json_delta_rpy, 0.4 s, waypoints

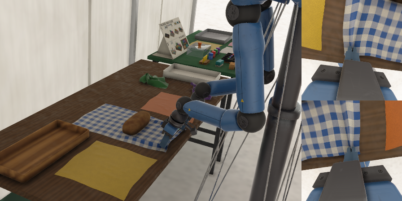R 318 -93 825, 34 -2 -94, -6 -100 0, 3. L 338 118 825, 34 -2 -94, -6 -100 0, 3. Base. Camera -81 1452 1632, 32 -86 -40, -92 -38 7

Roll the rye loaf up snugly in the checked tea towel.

{"right": {"position": {"x": -24.3, "y": 1.4, "z": 18.2}, "rotation": {"roll": -0.3, "pitch": -1.4, "yaw": 0.0}, "grip": 0.06}, "left": {"position": {"x": -23.9, "y": 2.6, "z": 18.2}, "rotation": {"roll": -0.2, "pitch": -1.4, "yaw": 0.0}, "grip": 0.06}, "base": {"forward": 0.0, "left": -0.1, "turn_left": 0.0}}
